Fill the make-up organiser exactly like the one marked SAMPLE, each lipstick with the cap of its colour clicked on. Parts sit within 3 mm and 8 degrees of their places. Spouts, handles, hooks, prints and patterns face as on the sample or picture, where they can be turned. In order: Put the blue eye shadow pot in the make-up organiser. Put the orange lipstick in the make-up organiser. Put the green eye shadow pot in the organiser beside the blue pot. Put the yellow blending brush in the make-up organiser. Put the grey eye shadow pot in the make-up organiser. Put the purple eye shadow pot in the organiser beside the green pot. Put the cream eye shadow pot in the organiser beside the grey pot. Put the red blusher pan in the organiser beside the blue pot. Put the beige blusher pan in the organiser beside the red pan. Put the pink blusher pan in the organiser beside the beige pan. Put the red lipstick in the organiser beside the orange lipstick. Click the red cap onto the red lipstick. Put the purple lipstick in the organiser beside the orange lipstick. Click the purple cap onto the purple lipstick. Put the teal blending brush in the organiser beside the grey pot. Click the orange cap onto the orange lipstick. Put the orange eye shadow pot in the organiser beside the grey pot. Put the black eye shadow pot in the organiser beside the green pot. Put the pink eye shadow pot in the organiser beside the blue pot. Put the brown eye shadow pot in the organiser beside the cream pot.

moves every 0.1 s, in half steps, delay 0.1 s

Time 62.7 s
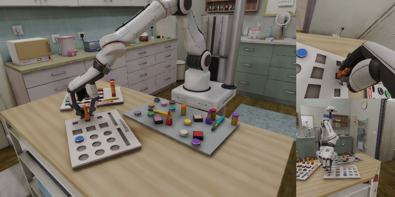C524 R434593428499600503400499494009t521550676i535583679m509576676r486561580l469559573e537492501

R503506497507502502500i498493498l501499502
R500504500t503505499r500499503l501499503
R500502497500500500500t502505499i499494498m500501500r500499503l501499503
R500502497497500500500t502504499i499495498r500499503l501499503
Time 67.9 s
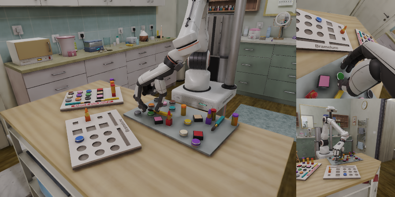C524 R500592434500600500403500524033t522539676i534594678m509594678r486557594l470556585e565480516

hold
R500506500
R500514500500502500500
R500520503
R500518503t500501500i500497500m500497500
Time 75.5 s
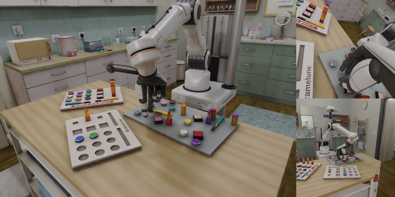C524 R497591428499600500520500598019t521546677i533586678m509587678r486557594l469556584e544502482

R549498537500538497500
R545500532500534497500
R538500528500530497500
R525498518500520497500
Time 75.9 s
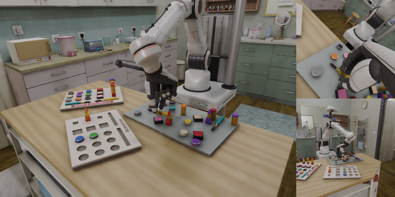C524 R508591434499600500546501589019t521546677i533586678m509587678r486557594l469556584e546496488

R514498512500510497500
hold
hold
hold
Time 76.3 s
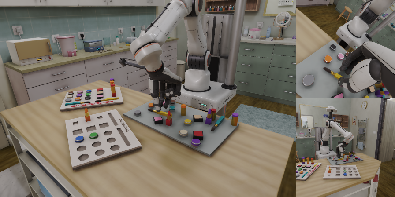C524 R511591437500600500554500584019t521546677i533586678m509587678r486557594l469556584e547494491

hold
hold
R501500504
hold
hold
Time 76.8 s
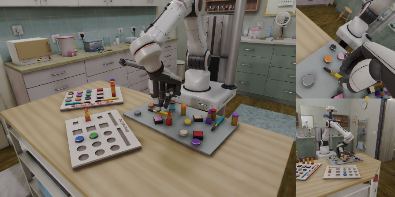C524 R511592437500600500554500584019t521546677i533586678m509587678r486557594l469556584e546494490

hold
R500506503
R500514503
R500520503
R500520503t500504500i500496500m500497500
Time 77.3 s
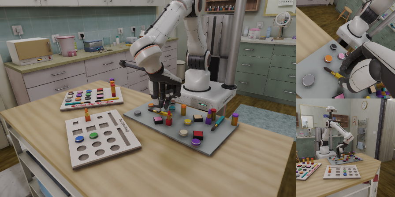C524 R511593437500600500554500584019t521546677i533586678m509587678r486557594l469556584e546495490

R500514503t500507500i500494500m500495500
R500508503i500494500m500495500
Ri500493500m500495500
Rt500504499i500497499m500499500
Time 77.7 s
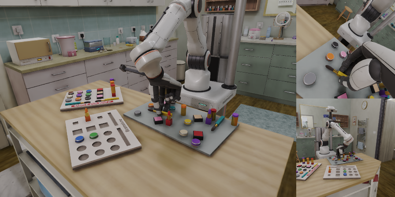C524 R511597437500600500554500584010t521551677i534582679m509583678r486557594l469556584e546495489

Rt501509497i499495498m499498498r500500498l501500499
Rt501514495i498494497m499496497r500500496l501501496
Rt502515495i498493497m500494497r500500496
Rt502514496m500494498r500500496l501501496
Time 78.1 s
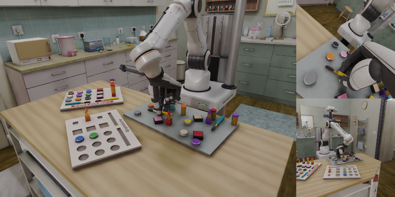C524 R511597437500600500554500584009t521552677i534581679m509583678r486557592l470556583e546495489

Rt502513496i499492497r500500496l501501497
R500490503r500501496l501501497
R500478503r500501496l500501497
R496464501500494500500
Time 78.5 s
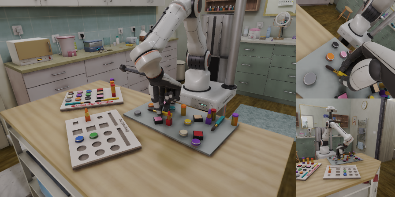C524 R511597437500600500554500584008t521552677i534581678m509582678r486557586l470558578e546495489

R492460500500488500500r500501496l500501497
R485470498500478500500
R480486499501470501500r499501497l500501497
R476496497501466501500r499502498
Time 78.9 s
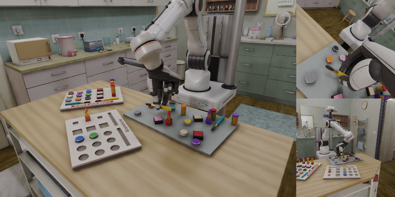C524 R509589437501600499546500589008t521552677i534581678m509582678r486558582l470559574e547494490

R475498499500464500500
R473498500500464500500
R475498499501464501500r500502499
R475500499501464501500
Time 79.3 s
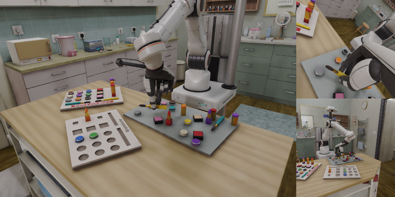C524 R504589436501600500521500598008t521552677i534581678m509582678r486560580l469560573e548494489

R475500499500462500500
R475498499499464501500
R475496499500464503500
R475496499499464501500
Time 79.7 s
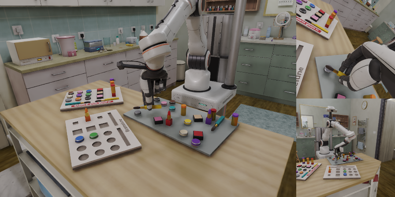C524 R498589435501600500493500600008t521552677i534581678m509582678r486561580l469560572e550493490

R475498499500464500500
R473498497500464500500
R475498496499464501500
R475496499499464501500
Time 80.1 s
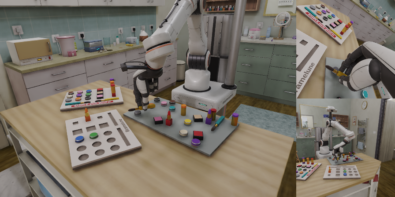C524 R492589435501600500465500594008t521552677i534581678m509582678r486561580l469560572e551492492

R476496500500464503500
R475496499500464503500
R475498499499464501500
R475498499499464501500
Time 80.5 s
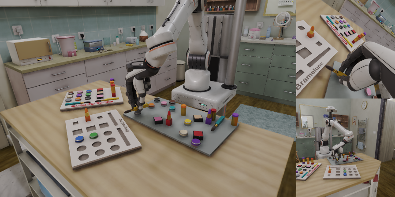C524 R486589434500600501440500580008t521552677i534581678m509582678r486561580l469560572e553489496

R475496499499464501500
R475496499499464501500
R474498501499464501500
R474498501499464501500
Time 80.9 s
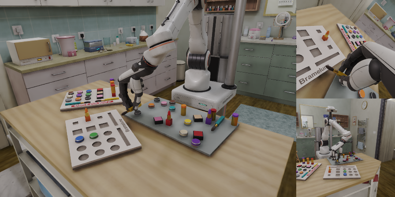C524 R480589433501600500421500561008t521552677i534581678m509582678r486561580l469560572e554486501

R475496499499464501500
R475496499499464501500
R475498499500464500500t503513496m499494497
R475498499499464501500
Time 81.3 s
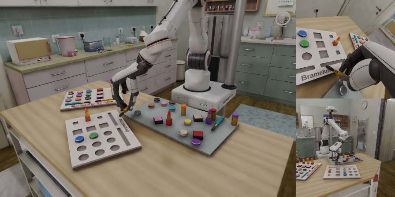C524 R475589432500600501407500536008t521552677i534581678m509582678r486561580l469560572e555484506

R473498500497466500500
R476498500497466500500
R473498500499464501500
R475496499499464501500
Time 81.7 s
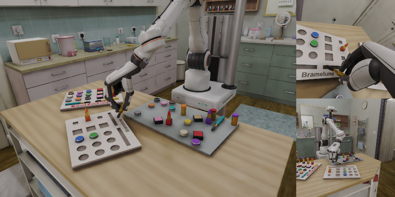C524 R469589431501600501400501509008t521552677i534581678m508582677r486561580l469560572e555483511

R475498499497464500500
R473502500497464500500
R473506500497466500500
R477514499497470500500
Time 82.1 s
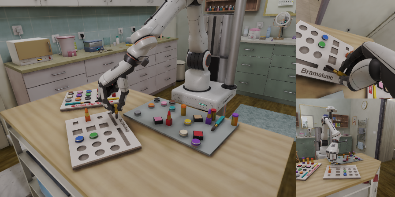C524 R463589430501600501402501481008t521552677i534581678m508582677r486561580l469560572e554482514

R482518500499476501500
R489516502499484501500
R494512503497492500500
hold
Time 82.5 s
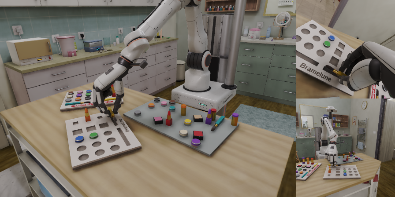C524 R459593430500600501407500462008t521552677i534581678m508582677r486561580l469560572e551483513

hold
hold
hold
R503500503491498508500
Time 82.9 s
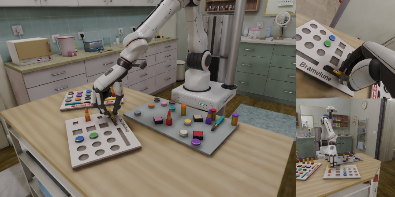C524 R459594430500600500408500462008t521552677i534581678m508582677r486561580l469560572e551483514

R505502503484498515500
R508504506481498515500
R505504506481500512500
R507504507486500505500
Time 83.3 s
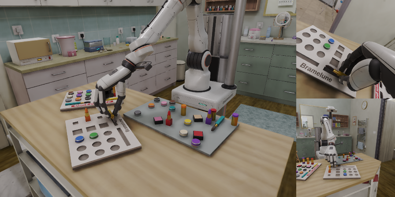C524 R459594430491599489409487461008t521552677i534581678m508582677r486561580l469560572e554481517

R507502507493500498500
R501500507500500492500
R496500504505500488500
R494500500506500486500
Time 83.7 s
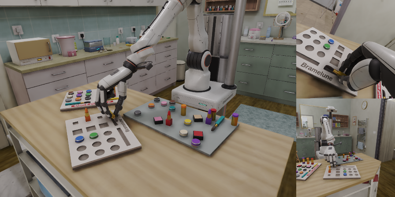C524 R460595431493599485408488461008t521552677i534581678m508582677r486561580l469560572e555481518

R496500498508498488500
R496498501505498490500
R497500503503500495500t501507498i499495499m500497499
R499500501504500499500t500501500i500499500m500499500
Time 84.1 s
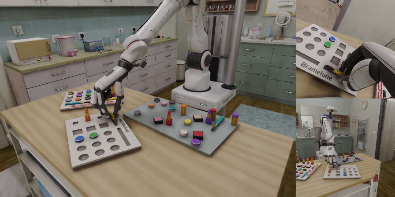C524 R459595431502599489408498460008t521552677i534581678m508582677r486561580l469560572e552482516

Rt500499500i500501500m500501500
Rt500499500i500502500m500502500
Rt500498500i500502500m500503500
Rt500498500i500503500m500503500
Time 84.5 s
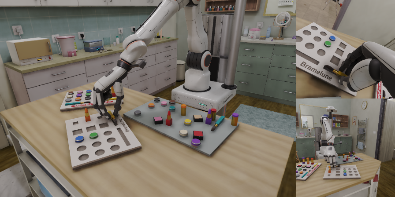C524 R459595431502600491408498460012t521550677i534583679m509584678r486561580l469560572e551482516

R501496501501500501500t500496500i500504500m500503500r500499501l500499501
R500490500504500502500t500498500m500501500r500497504l501497504
R506484500507502502500i499501499r500495506l500498504
R517478504507502502500r500498509l501498508
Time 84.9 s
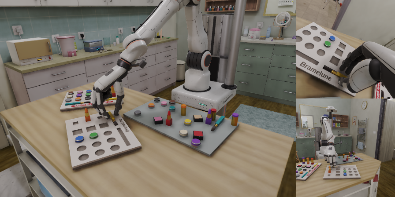C524 R459594431501600493408499461019t521547677i534587679m509587678r486559583l469557575e552482516

R534478507507504502500t500496499i500503499m500503500
R555486513507506502500t500492499i500508500m500508500r500499504l501500503
R571496517506508500500r500500503l500500503
R581500521504510499500r500500503
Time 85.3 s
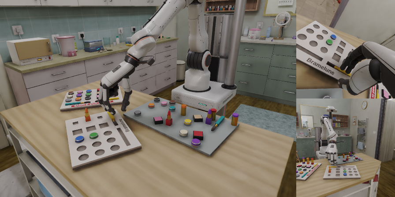C524 R468591433500600498407499464029t521541676i534592678m509592678r486557590l470556581e557480518

R581500521504510499500
R567500518503508500500r500500502l501499502
R549500513501506499500r500500501
R528500507500504497500
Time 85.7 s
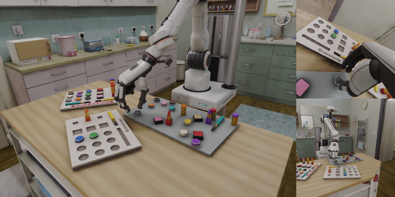C524 R483591437499600500404499471034t521539676i534594678m509594678r486557594l470555585e565478525

R514500504
hold
hold
hold
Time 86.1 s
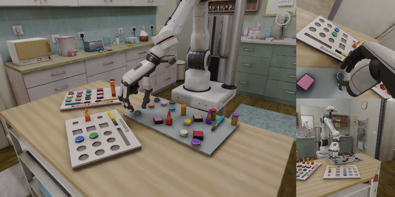C524 R486591437500600500404500472034t521539676i534594678m509594678r486557594l470555585e567478527

R501508501
R503516503500502500500
R501522501
R501520501t500501500i500498500m500498500
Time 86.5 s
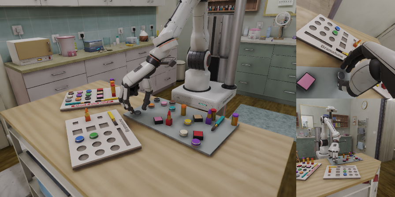C524 R486594437500600500404500473034t521539676i534594678m509594678r486557594l470555585e566478526

R501516501t500507500i500492500m500492500
R500508503t501500500i500501500m501500500
Rt501505499i500499499m500498499r500500498l500501498
Rt500502500i500496500m500496500r499500500l500501500
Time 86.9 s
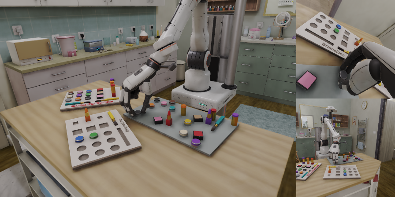C524 R486597437500600500404500473028t521542676i534591678m509591678r486557594l470555585e565478524

Ri500497501m500496501r500500501
R500500500t500497501i500501501m500496501r500500501
Rt500502499i500500499m500500499
Rt501507498i499497498m500498498r500500496l501500497
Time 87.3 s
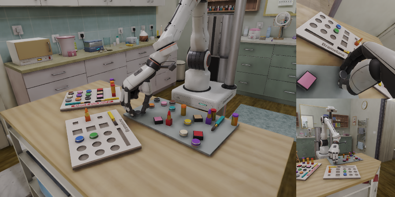C524 R486597437500600500404500473025t521542676i534590678m509587679r486557594l470556585e565478524

R501498501t500506499i499497499
Rt500503500r500500496l501501496
R501494501t500505499i500497499m500498499r500500496l501501496
R500486500r500500496
